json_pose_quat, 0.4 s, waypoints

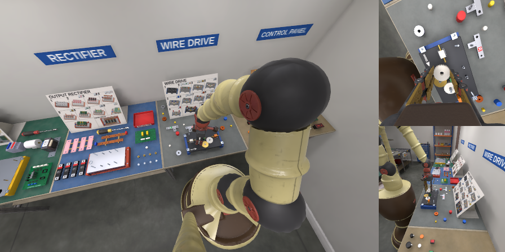R 369 32 958, 0 0 -100, 94 -35 0, 43. Base. Camera 41 177 1730, 50 -12 -86, -23 -97 0
{"arm": {"position": [0.369, 0.032, 0.958], "rotation": [0.002, -0.822, -0.570, 0.000], "gripper": 0.043}, "base": [0.000, 0.000, 0.000]}

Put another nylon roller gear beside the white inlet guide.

{"arm": {"position": [0.369, 0.031, 0.955], "gripper": 0.034}}
